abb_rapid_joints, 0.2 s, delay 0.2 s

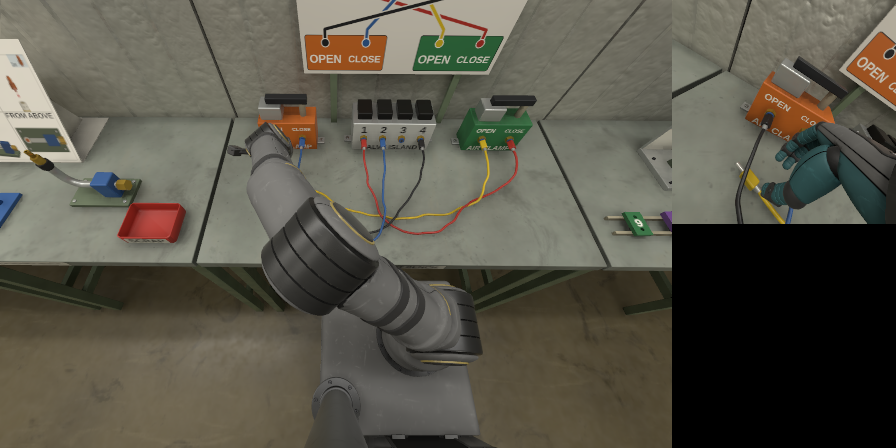R joints -87 38 -56 101 9 26 58, 475 307 73, 5 20 -98, 97 -25 0, 29, tips 13 19 105, 18 60 105, 3 60 105. Torso joints 504. Base. Head 0 62. Camera 4 160 617, 47 0 -88, 0 -100 0
MoveAbsJ [-87.1,37.5,-55.6,100.8,9.0,26.2,57.5], vmax, fine, tool0;
g_MoveTo 28.6;
Set_thumb [12.7,18.7,104.6];
Set_index [17.6,60.0,105.5];
Set_middle [3.3,59.9,105.5];
Set_torso [504.3];
Set_base [0.0,0.0,0.0];
Set_head [0.0,62.0];

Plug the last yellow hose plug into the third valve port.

MoveAbsJ [-89.3,47.4,-59.1,94.9,11.7,33.5,70.8], vmax, fine, tool0;
g_MoveTo 28.8;
Set_thumb [12.2,18.1,104.9];
Set_index [17.3,60.0,105.3];
Set_middle [3.3,60.4,105.3];
Set_base [0.1,0.0,0.0];
